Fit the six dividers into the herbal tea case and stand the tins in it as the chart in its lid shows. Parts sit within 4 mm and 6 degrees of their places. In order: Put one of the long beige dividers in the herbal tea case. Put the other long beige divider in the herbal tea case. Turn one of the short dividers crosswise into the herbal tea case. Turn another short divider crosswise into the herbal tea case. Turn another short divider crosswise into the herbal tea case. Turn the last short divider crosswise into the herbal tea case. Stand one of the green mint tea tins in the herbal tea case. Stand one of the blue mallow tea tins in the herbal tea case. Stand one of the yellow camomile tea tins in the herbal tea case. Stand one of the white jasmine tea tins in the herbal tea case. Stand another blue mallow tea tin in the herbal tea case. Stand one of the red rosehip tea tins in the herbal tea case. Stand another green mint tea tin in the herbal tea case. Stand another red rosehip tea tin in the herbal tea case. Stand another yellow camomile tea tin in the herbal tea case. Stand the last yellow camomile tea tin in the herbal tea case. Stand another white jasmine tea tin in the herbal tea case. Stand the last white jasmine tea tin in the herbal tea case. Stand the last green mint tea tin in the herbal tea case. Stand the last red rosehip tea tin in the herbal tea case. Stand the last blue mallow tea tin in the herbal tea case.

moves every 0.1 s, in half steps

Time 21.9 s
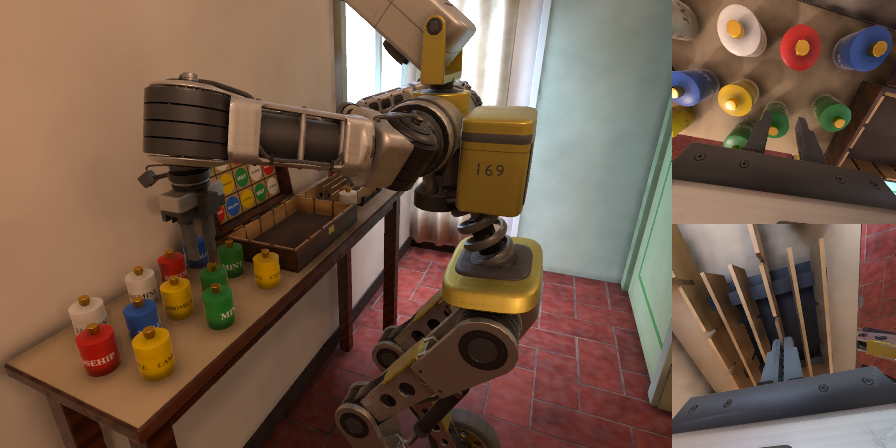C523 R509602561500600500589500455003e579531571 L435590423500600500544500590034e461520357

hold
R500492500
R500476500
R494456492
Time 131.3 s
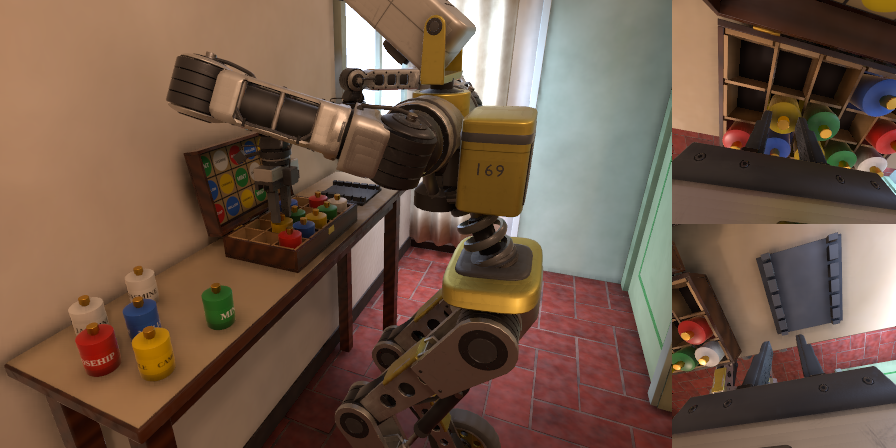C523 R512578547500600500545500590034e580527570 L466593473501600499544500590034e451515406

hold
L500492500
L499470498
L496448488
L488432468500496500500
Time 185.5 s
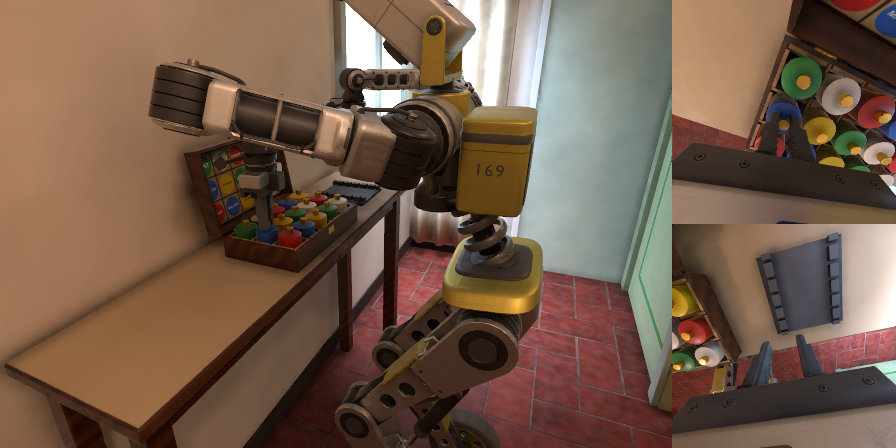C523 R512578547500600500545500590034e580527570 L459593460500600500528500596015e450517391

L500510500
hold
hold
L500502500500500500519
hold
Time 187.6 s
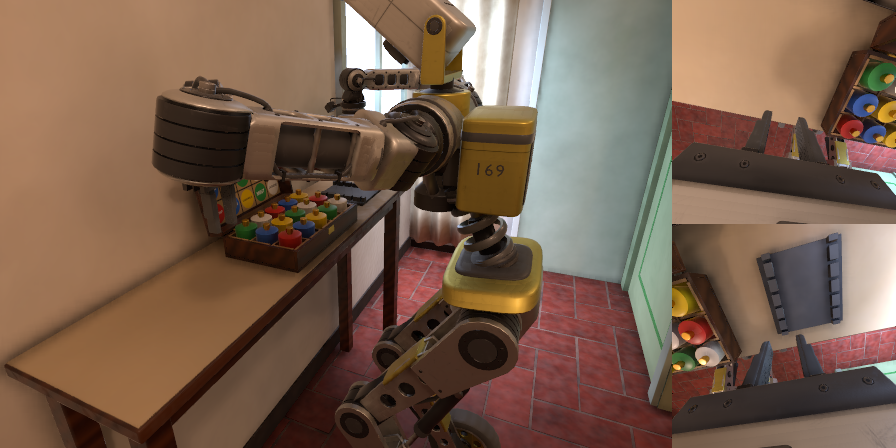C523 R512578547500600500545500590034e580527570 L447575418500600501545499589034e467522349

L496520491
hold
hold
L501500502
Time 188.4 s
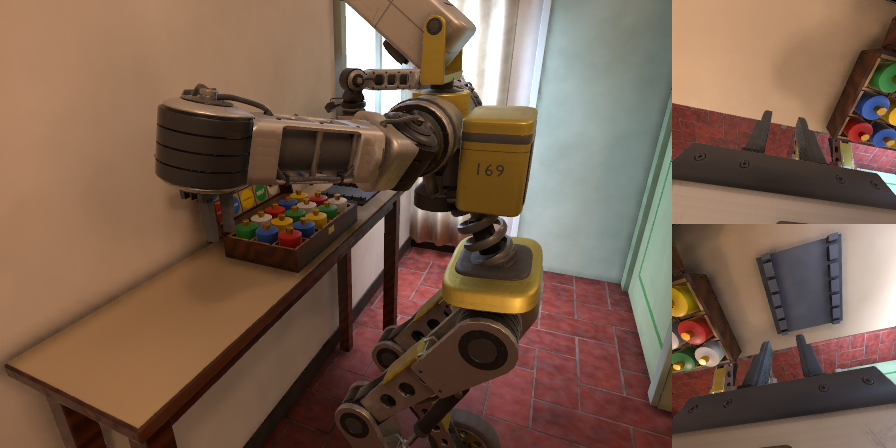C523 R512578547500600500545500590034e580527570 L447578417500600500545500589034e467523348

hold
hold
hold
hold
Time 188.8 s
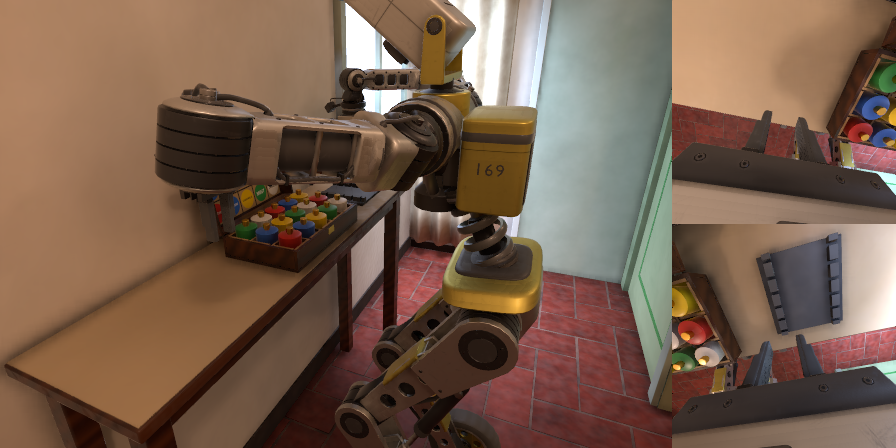C523 R512578547500600500545500590034e580527570 L447578417500600500545500589034e467523348

done
